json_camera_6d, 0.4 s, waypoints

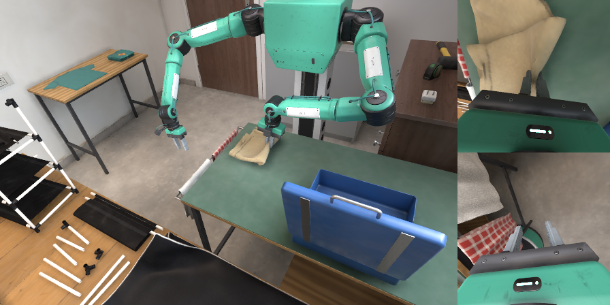R -247 -27 1486, 29 84 47, -74 -11 66, 51. L 183 -39 1261, -1 70 71, 84 39 -38, 10. Base. Camera 1610, -11 -75 -65
{"right": {"position": [-0.247, -0.027, 1.486], "rotation": [-0.603, 0.539, -0.589, -0.744, -0.112, 0.659], "gripper": 0.051}, "left": {"position": [0.183, -0.039, 1.261], "rotation": [0.543, -0.594, 0.593, 0.839, 0.393, -0.375], "gripper": 0.010}, "base": [0.000, 0.000, 0.000]}

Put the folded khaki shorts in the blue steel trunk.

{"right": {"position": [-0.247, -0.027, 1.486], "rotation": [-0.603, 0.538, -0.589, -0.744, -0.112, 0.659], "gripper": 0.051}, "left": {"position": [0.177, -0.142, 1.144], "rotation": [0.541, -0.598, 0.591, 0.838, 0.327, -0.436], "gripper": 0.006}, "base": [0.000, 0.000, 0.000]}
